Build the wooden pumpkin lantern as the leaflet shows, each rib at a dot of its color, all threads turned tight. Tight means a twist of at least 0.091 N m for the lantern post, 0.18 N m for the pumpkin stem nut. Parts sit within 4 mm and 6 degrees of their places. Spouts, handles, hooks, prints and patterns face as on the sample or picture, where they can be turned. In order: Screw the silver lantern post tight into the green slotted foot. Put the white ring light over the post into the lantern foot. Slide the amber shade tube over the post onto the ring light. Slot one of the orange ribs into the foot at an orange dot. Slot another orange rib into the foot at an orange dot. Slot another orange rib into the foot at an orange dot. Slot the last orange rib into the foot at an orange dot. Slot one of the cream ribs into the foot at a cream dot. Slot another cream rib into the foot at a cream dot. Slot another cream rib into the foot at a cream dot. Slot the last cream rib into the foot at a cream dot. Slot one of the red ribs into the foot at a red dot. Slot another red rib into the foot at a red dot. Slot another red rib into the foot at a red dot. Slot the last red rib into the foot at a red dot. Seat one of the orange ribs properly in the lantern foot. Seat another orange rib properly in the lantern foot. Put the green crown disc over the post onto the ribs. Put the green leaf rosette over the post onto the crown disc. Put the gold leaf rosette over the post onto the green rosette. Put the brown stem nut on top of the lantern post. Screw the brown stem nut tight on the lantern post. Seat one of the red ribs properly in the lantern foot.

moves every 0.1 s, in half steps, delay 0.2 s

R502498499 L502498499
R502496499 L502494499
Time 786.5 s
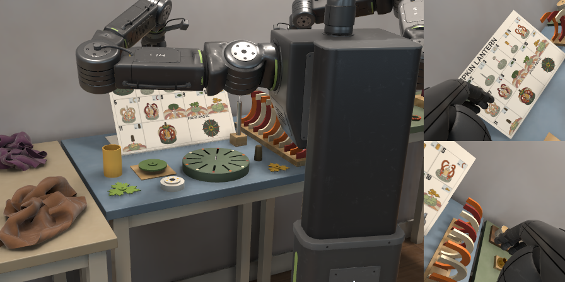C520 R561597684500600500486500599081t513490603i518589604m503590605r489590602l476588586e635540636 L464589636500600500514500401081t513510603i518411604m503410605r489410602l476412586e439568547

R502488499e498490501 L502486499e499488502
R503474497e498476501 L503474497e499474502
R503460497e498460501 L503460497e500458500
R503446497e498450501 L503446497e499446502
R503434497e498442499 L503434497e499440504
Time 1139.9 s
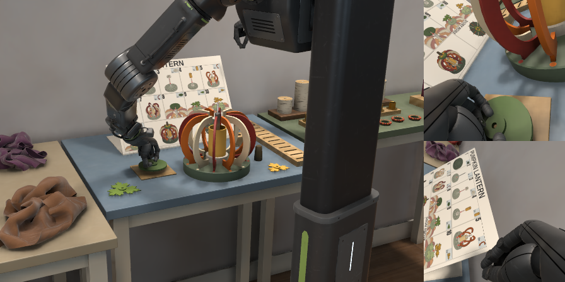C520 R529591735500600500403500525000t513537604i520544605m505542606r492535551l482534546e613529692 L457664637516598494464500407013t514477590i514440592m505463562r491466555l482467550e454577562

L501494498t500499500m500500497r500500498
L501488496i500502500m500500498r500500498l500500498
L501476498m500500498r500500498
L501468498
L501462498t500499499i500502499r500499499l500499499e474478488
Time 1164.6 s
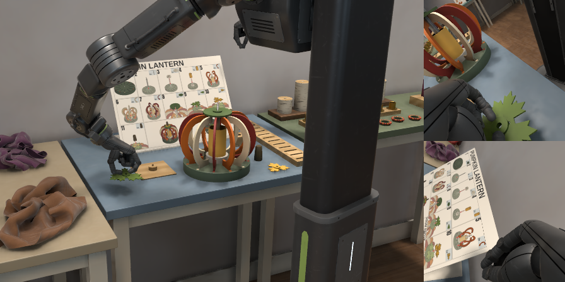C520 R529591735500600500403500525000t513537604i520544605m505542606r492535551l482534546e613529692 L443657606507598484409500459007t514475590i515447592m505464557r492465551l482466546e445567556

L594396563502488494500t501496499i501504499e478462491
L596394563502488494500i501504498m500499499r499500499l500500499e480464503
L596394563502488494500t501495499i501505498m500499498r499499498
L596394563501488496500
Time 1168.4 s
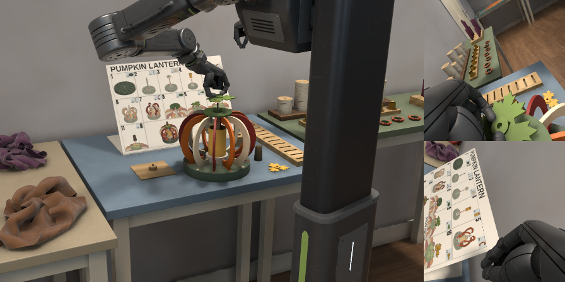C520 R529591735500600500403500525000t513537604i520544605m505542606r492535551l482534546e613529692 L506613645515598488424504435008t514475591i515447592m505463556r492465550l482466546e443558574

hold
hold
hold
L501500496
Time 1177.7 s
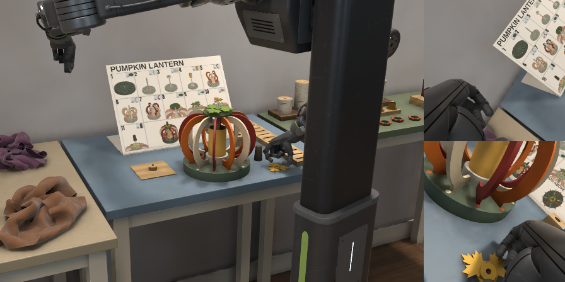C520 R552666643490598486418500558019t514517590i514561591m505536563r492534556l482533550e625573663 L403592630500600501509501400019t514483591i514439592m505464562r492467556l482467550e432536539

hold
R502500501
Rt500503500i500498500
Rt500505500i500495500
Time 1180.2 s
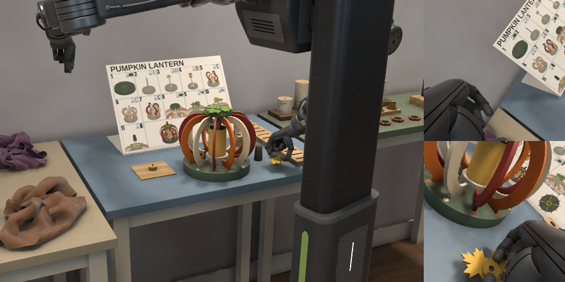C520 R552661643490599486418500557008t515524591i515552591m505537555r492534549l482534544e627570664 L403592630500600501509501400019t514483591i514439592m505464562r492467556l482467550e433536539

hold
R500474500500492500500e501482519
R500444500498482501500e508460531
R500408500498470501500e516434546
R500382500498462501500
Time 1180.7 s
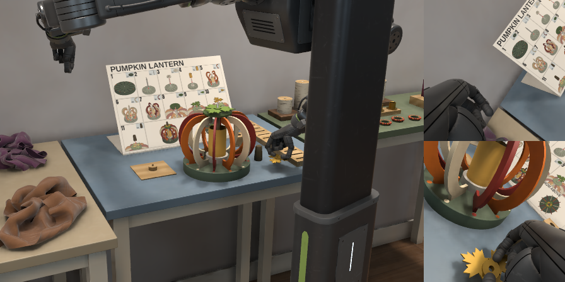C520 R552659643491599486417500556009t515524591i515552591m505538554r492535549l482534544e627570665 L403592630500600501509501400019t514483591i514439592m505464562r492467556l482467550e433536539

R492368500498454499500
R480364498496452499500
R457372496496448499500
R433386495496448501500
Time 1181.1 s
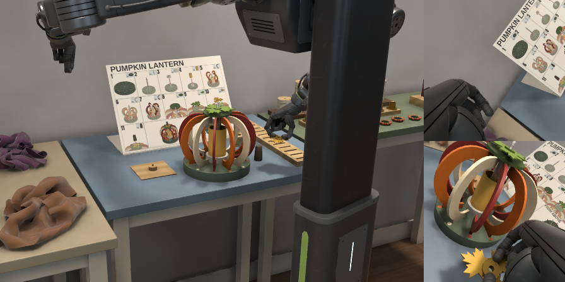C520 R551642644494598483407501538009t515524591i515552591m505538554r492535549l482534544e630559672 L403591630500600501509501400019t514483591i514439592m505464562r492467556l482467550e433536539

R406406496496448501500e423470563
R385422496496450501500
R371434494496450499500
R364440494497450497500
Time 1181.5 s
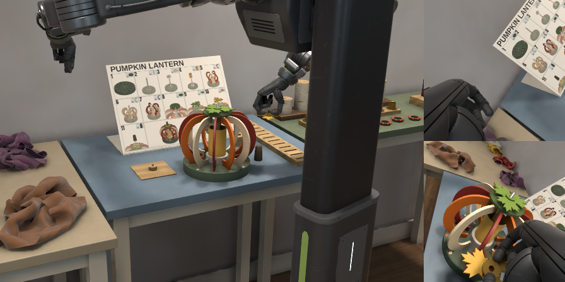C520 R540625643499598480401501512009t514524591i515552591m505538554r492535548l482534544e626550680 L403591630500600501509501400019t514483591i514439592m505464562r492467556l482467550e432536539

R360440493497450497500
R360442495496450499500
R364448494496452499500e325436530 L503498497
R371458494498454499500e333436514
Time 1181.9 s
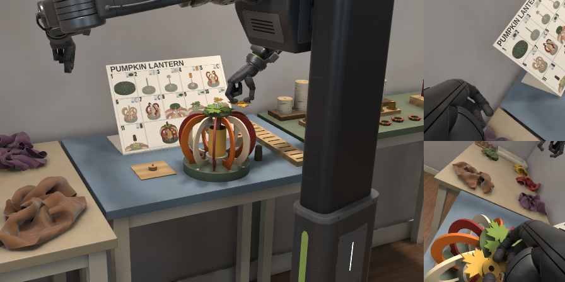C520 R519616643506598479401503484009t514524591i515552591m505538554r492535548l482534544e603547691 L403592630500600500509500400019t514483591i514439592m505464562r492467556l482467550e433536539

R391472495498462499500e363454500
R418488497498470501500e398474491
R453496497
R478500498499490502500
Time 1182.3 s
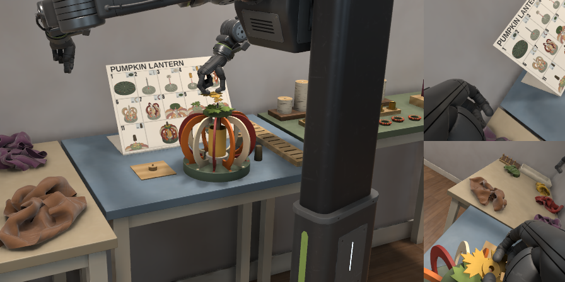C520 R500610642512597480408504461009t514524591i515552591m505538554r492535548l482534544e578538694 L403592630500600501509501400019t514483591i514439592m505464562r492467556l482467550e433536539

hold
hold
hold
hold
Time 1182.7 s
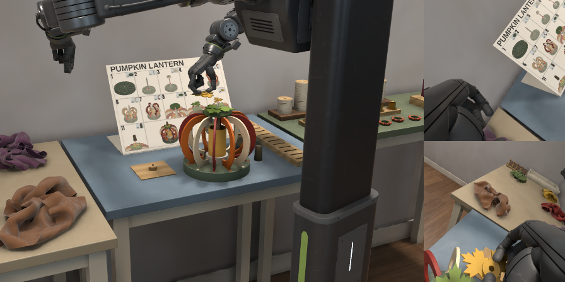C520 R495610642513597480411503455009t514524591i515552591m505538554r492535548l482534544e570536693 L403592630500600501509501400019t514483591i514439592m505464562r492467556l482467550e433536539

hold
hold
R506498500
R507498498
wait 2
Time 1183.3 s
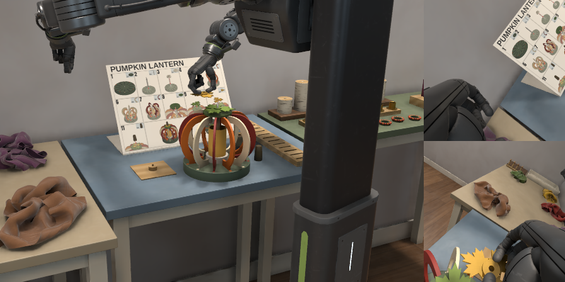C520 R495610642513597481411503455009t514524591i515552591m505538554r492535548l482534544e570536693 L403592630500600501509501400019t514483591i514439592m505464562r492467556l482467550e433536539

hold
R518504501
R536510504
R550516506
R556520508498500499500
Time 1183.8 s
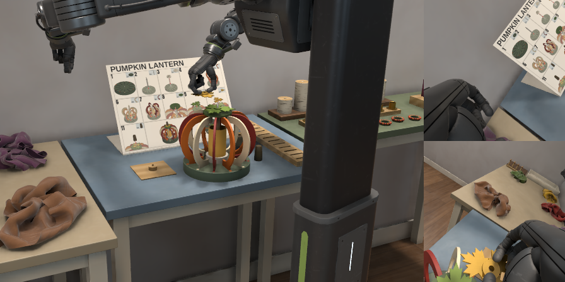C520 R495610642513597481411503455009t514524591i515552591m505538554r492535548l482534544e570536693 L403592630500600501509501400019t514483591i514439592m505464562r492467556l482467550e433536539

R548522506
R534522504
R521516500
hold
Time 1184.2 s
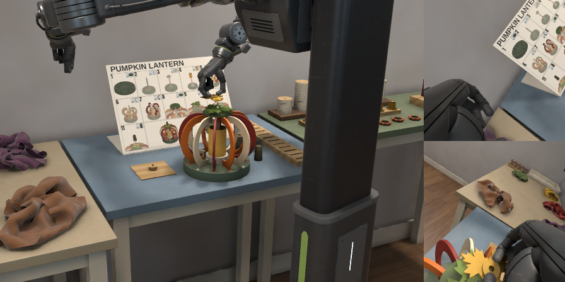C520 R503613643513597480410503456009t514524591i515552591m505538554r492535548l482534544e577538694 L403591630500600501509501400019t514483591i514439592m505464562r492467556l482467550e433536539

hold
hold
hold
hold
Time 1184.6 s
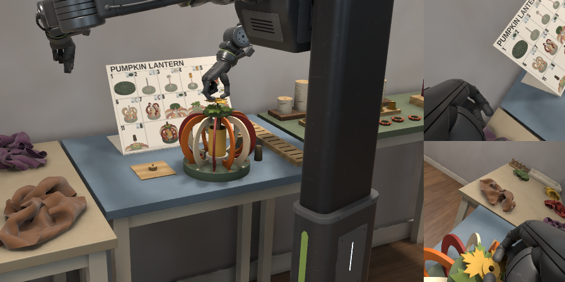C520 R505615643513597480411503455009t514524591i515552591m505538554r492535548l482534544e579539694 L403592630500600501509501400019t514483591i514439592m505464562r492467556l482467550e433536539

R502504501
R502508501
R502512501
R502512499
R502514499
R502514499
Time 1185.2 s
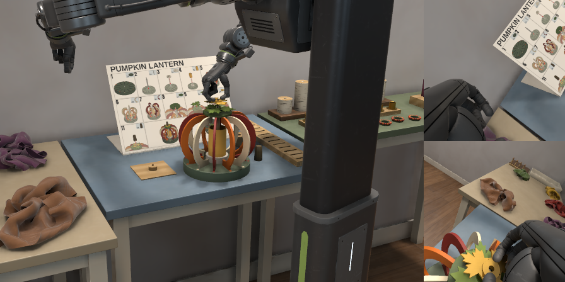C520 R505616643513597480411503455009t514524591i515552591m505538554r492535548l482534544e579539694 L403592630500600501509501400019t514483591i514439592m505464562r492467556l482467550e433536539

R502514499
R502514499
hold
hold
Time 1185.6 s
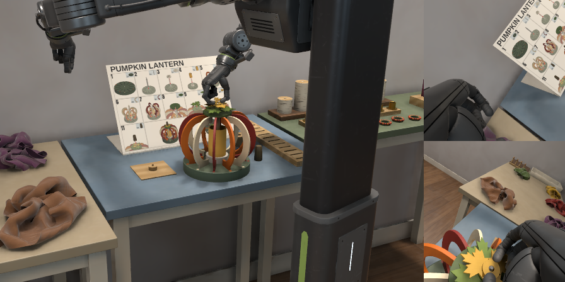C520 R505618643513597480411503455009t514524591i515552591m505538554r492535548l482534544e578541694 L403592630500600501509501400019t514483591i514439592m505464562r492467556l482467550e433536539

R502498499
hold
Rt500504497i500496499
hold
hold
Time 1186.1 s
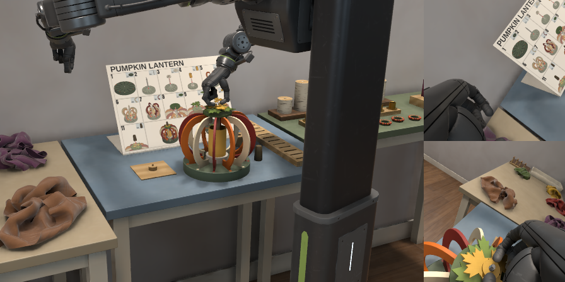C520 R505620643513597480411503455009t514524591i515552591m505538554r492535548l482534544e578541694 L403592630500600501509501400019t514483591i514439592m505464562r492467556l482467550e433536539

hold
Rt500503499
Rt500501499i500498499
Rt500499500i500501500
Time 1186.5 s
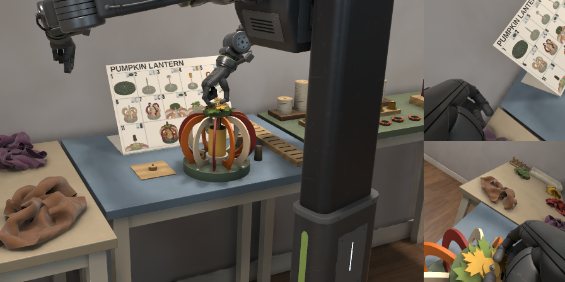C520 R505619643513597480411503455008t515524590i515553592m505538554r492535548l482534544e578541694 L403592630500600501509501400019t514483591i514439592m505464562r492467556l482467550e433536539

hold
Rt500498500i500502500
Rt500497500i500503500
Rt499493501i499508500m500499504r500500502l500500502
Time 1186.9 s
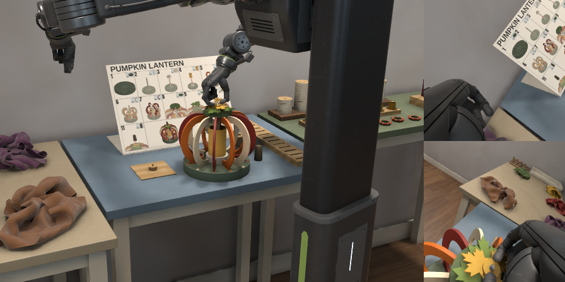C520 R505619643513597480411503455009t514524590i515553592m505538554r492535548l482534544e578541694 L403592630500600501509501400019t514483591i514439592m505464562r492467556l482467550e433536539

Rt499495501m500500505l500499503
Rt499497500m500500505r500499505
Rm500500504l501498503
Rm500499503r500499504
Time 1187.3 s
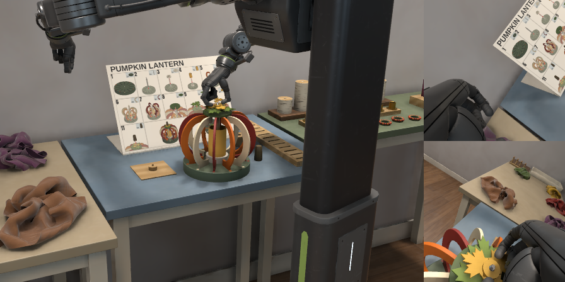C520 R505619643513597480411503455018t514518591i514560592m505537557r492535550l482534546e578541694 L403592630500600501509501400019t514483591i514439592m505464562r492467556l482467550e433536539

Rl500500501
Rm500500501l500500501
Rm500500501
Rl500500501
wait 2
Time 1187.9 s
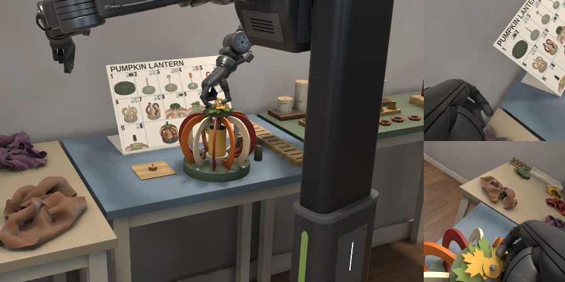C520 R505619643513597480411503455019t513518590i514562592m505536562r492534555l482532549e578541694 L403592630500600501509501400019t514483591i514439592m505464562r492467556l482467550e433536539

R502480499l500501501
R502462499
R502448499
R504448499
R504462499
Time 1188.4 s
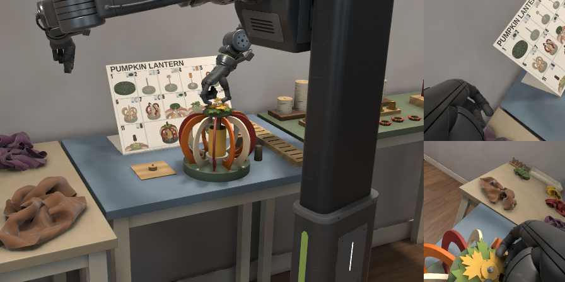C520 R505617643513597480411503455019t513518590i514562592m505536562r492534555l482533550e578540694 L403592630500600501509501400019t514483591i514439592m505464562r492467556l482467550e433536539

hold
hold
hold
hold
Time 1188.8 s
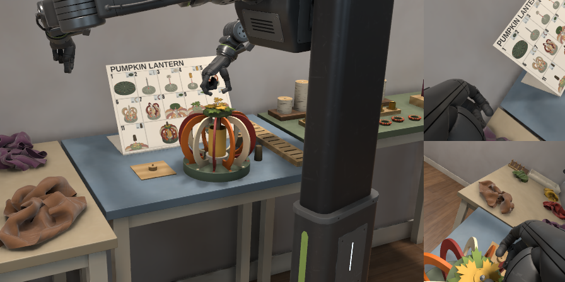C520 R505611643513597480411503455019t513518590i514562592m505536562r492534555l482533550e580537695 L403592630500600501509501400019t514483591i514439592m505464562r492467556l482467550e433536539

R502498499
Rt500498503i499503504
Rt501491511i499511511
Rt501481513i499521512
Rt501475509i500522507
Rt500482503
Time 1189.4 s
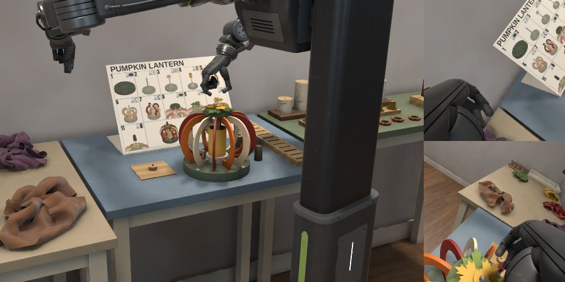C520 R505611643513597480411503455024t514515594i513566597m505536562r492534555l482533550e580537695 L403592630500600501509501400019t514483591i514439592m505464562r492467556l482467550e433536539

Rt499491500i501506499
Rt498496500
Ri500501500
hold
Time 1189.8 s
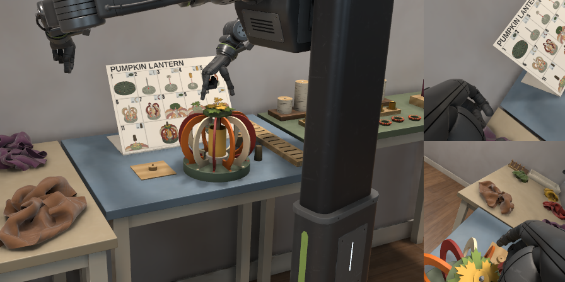C520 R505611643513597480411503455058t514491604i513588604m505536562r492534555l482533550e580537695 L403592630500600501509501400019t514483591i514439592m505464562r492467556l482467550e433536539

R508496502502502501500t500508501i500490501
R524486511504510501500t500513501i500488501
R546476522505518504500t500512501i500489501
R572464531507530504500t500510500i500489500
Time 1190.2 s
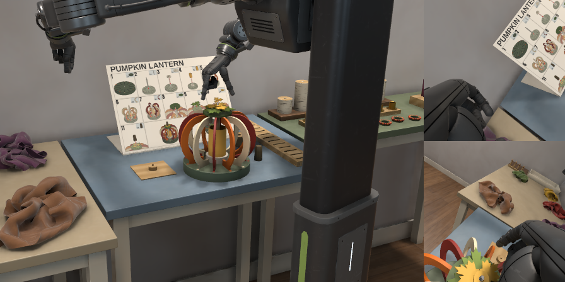C520 R505610643513597480410503456054t512493604i513583605m505536562r492534555l482533550e580537695 L403592630500600501509501400019t514483591i514439592m505464562r492467556l482467550e433536539

R589464538509538505500i500486500
R592480541511542505500t500502499i500488500
R586510540513544504500t500502498i500495500
R575548534514546502500t500508499i500496500
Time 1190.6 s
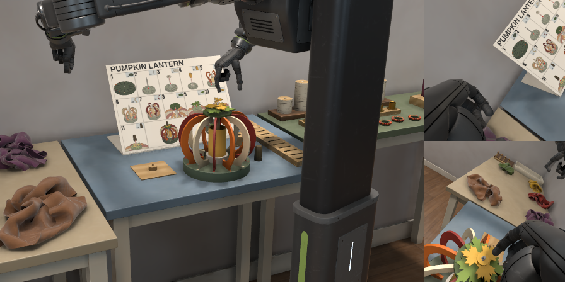C520 R514606648509598482405503468035t513506606i513570605m505536562r492534555l482533550e593534695 L403592630501600501509501400019t514483591i514439592m505464562r492467556l482467550e433536539

R566582530514546502500t500511500
R559606527515546500500t500502500i500495499
R555620524515546500500t500499500i499500500
R554626522515546500500t500503500i499500500e533574459
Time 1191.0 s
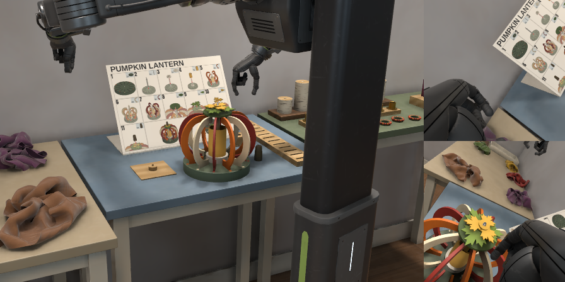C520 R526611654503599487400502492025t513512604i513563605m505536562r492534555l482533550e611539691 L403591630500600501509501400019t514483591i514439592m505464562r492467556l482467550e433536539

R554626522515546500500i500498500
R552624521514544502500t500501500i500500501
R544616519514540502500t500501500i501500500
R534598512510530501500t500501500i500501500
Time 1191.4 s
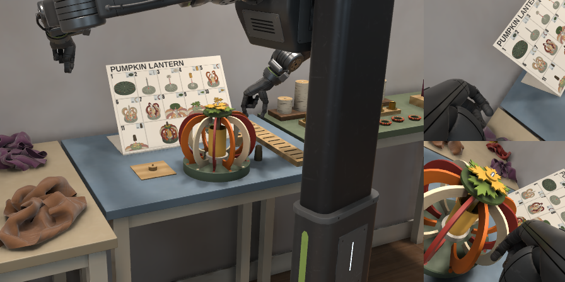C520 R534630658501600494401502517021t513515604i512562605m505536562r492534555l482533550e617550685 L403591630500600501509501400019t514483591i514439592m505464562r492467556l482467550e433536539

R521576506t500502500
R510546503
hold
R502508501502502501500
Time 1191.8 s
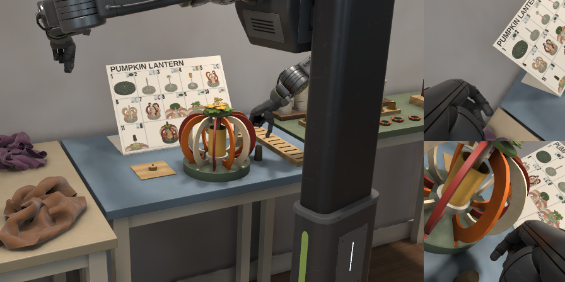C520 R540648661500600499406500535020t513516604i513562605m505536562r492534555l482533550e619560679 L403591630500600501509501400019t514483591i514439592m505464562r492467556l482467550e433536539

hold
hold
hold
hold
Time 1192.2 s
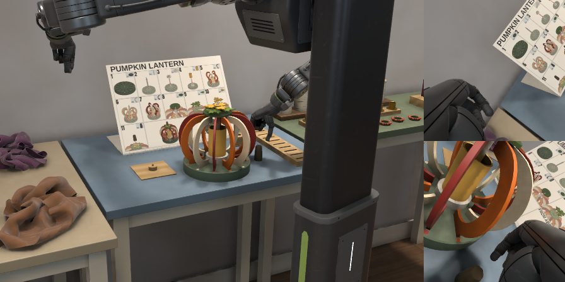C520 R540650661500600500407500536020t513517604i513562605m505536562r492534555l482533550e619562678 L403592630500600501509501400019t514483591i514439592m505464562r492467556l482467550e433536539

hold
hold
R499500498
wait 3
R499512502
R499526502500498500500
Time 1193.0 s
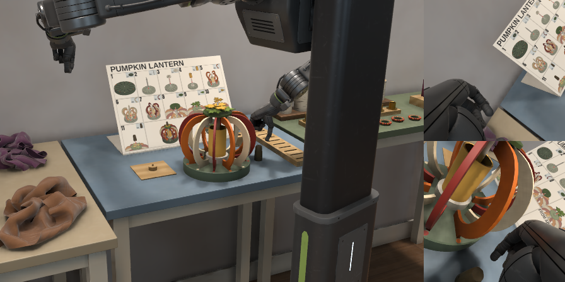C520 R540650661500600500407500536020t513517604i513562605m505536562r492534555l482533550e618562677 L403592630500600501509501400019t514483591i514439592m505464562r492467556l482467550e433536539

R499536502e482516497
R500540500
R500536500
R501528498
